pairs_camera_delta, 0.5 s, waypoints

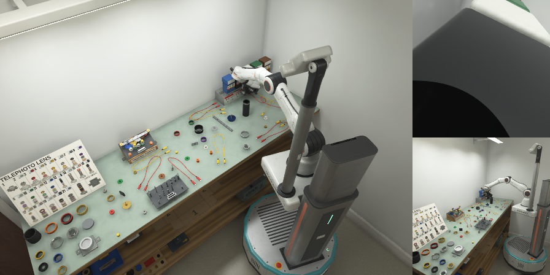R 318 -331 2057, -4 59 81, 89 -34 29, 0, tips 23 54 154, 26 78 157, 9 64 89, -14 61 80, -31 59 72. Base. Camera 2110, -7 -69 -72

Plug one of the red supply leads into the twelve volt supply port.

position x=-5 y=-6 z=+4 rotation rx=+0.1 ry=-0.1 rz=-0.1 thumb thumb_x=+5 thumb_y=+21 thumb_z=-12 index index_x=+5 index_y=-21 index_z=-13 middle middle_x=+0 middle_y=+0 middle_z=+0 ring ring_x=+0 ring_y=+0 ring_z=-1 little little_x=+1 little_y=+0 little_z=+0 | base forward=+0 left=+0 turn_left=+0.0
